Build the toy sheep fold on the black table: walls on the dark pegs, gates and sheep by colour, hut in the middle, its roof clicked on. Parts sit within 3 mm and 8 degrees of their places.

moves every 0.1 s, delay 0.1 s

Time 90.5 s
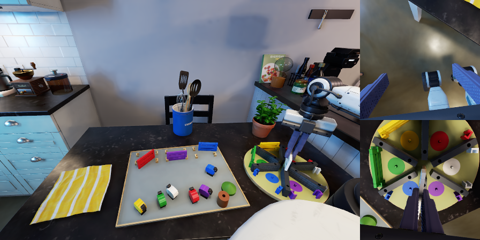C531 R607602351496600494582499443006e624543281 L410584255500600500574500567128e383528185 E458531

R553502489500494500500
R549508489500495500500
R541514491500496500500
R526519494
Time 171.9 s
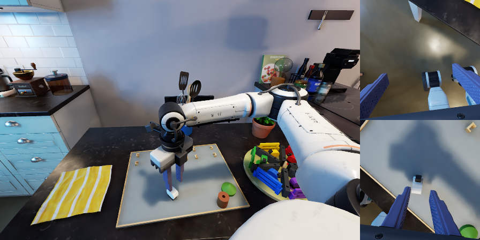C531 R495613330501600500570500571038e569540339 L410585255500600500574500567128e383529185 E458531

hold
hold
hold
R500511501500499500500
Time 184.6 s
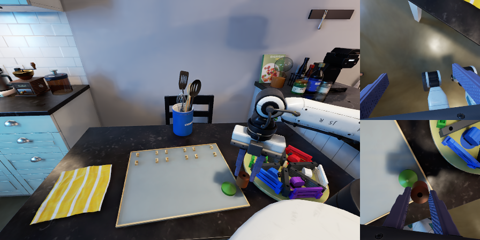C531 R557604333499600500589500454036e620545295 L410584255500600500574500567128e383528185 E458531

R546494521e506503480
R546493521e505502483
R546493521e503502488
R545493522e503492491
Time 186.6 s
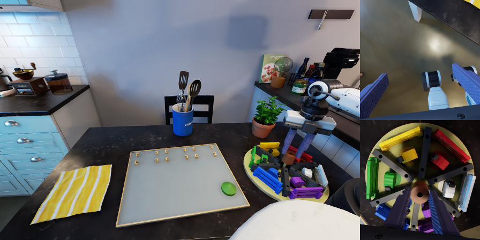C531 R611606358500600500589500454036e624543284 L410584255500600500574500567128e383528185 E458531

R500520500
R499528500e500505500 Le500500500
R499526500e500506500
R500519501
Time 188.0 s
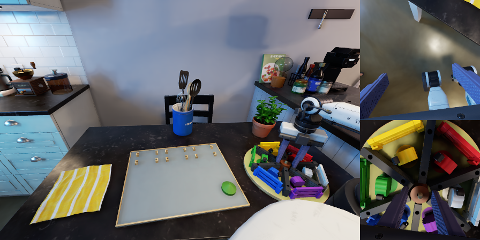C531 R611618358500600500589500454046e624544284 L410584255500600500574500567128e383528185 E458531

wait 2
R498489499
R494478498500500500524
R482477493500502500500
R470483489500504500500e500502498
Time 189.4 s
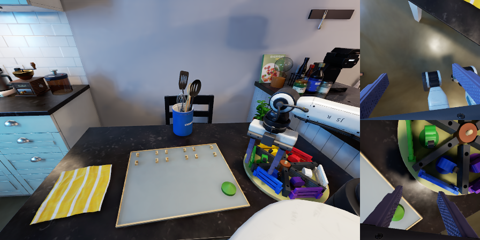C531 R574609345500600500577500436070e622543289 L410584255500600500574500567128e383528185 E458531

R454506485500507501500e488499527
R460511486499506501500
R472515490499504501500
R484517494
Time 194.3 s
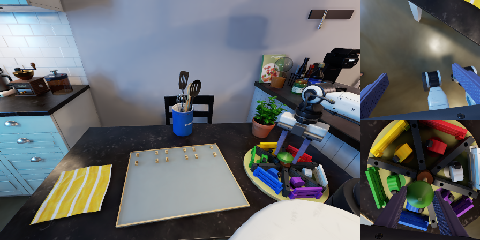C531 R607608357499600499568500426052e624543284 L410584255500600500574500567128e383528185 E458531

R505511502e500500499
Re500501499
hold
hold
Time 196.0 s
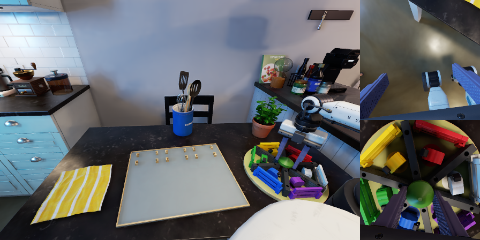C531 R611617359500600500567500426052e624543285 L410584255500600500574500567128e383528186 E458531

R499499500
hold
hold
hold
R500499500500500500512
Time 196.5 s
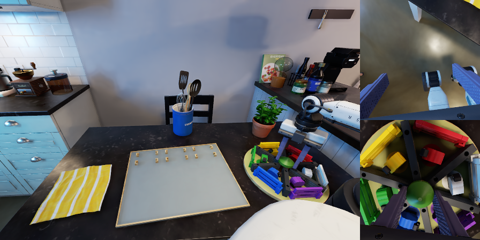C531 R611617358500600500567500426052e624543284 L410584255500600500574500567128e383528185 E458531

hold
hold
hold
hold
R500500500
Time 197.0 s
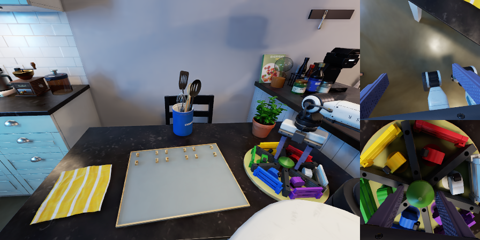C531 R611616358500600500567500426064e624543284 L410584255500600500574500567128e383528185 E458531

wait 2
R500490500
R499479499500500500540e500501500
R498468498500500500540e501500497
R497460497500500500540e501496499
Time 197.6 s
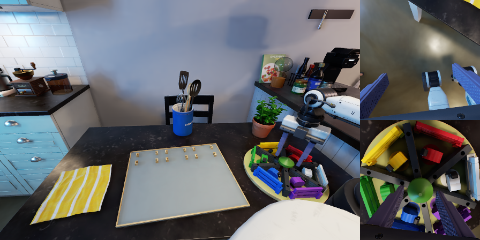C531 R611612358500600500568500426064e624543284 L410584255500600500574500567128e383528185 E458531

R495457494500500500540
R493458493500500500537e500486499 Le500500500
R494467494e499480500
R495478496e499483500
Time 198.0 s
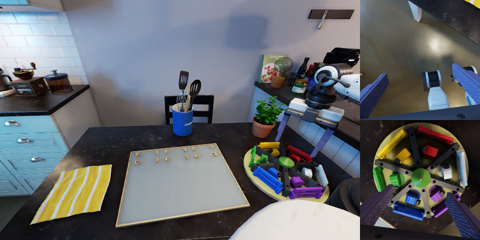C531 R608592356500600501568501426104e624540283 L410584255500600500574500567128e383528185 E458531

R497489498e499490501
Re500497500
hold
hold
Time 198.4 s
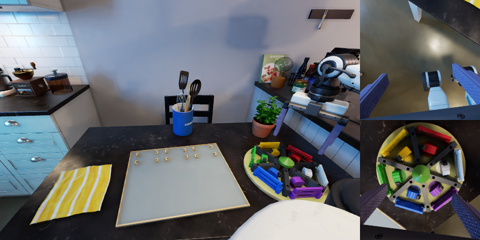C531 R607587355500600500568500426128e624535283 L410584255500600500574500567128e383528185 E458531

hold
hold
hold
hold
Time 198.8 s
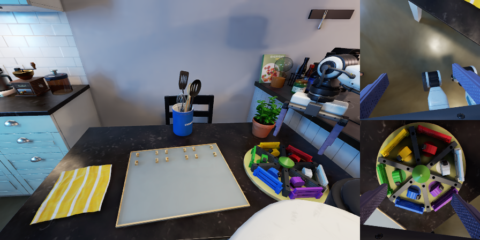C531 R607588355500600500568500426128e624535283 L410584255500600500574500567128e383528185 E458531

hold
hold
hold
hold
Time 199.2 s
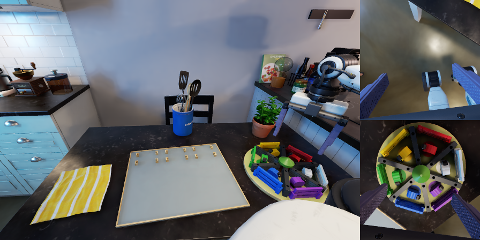C531 R607588355500600500568500426128e624535283 L410584255500600500574500567128e383528185 E458531

done
